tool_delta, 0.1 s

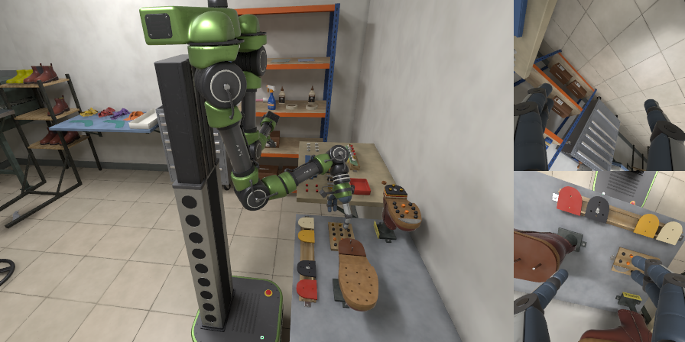R 293 673 845, 0 100 -1, -22 1 98, 91, tips 0 -54 145, 12 53 146, -12 53 146. L 21 698 1534, 6 88 48, -79 33 -52, 126, tips 0 75 145, 12 -74 147, -12 -74 147. Base. Camera 1703, -2 48 88, 100 3 0

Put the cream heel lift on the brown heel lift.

R502553528499500475501t500499500i500500500m500500500 L500500500 B500500500
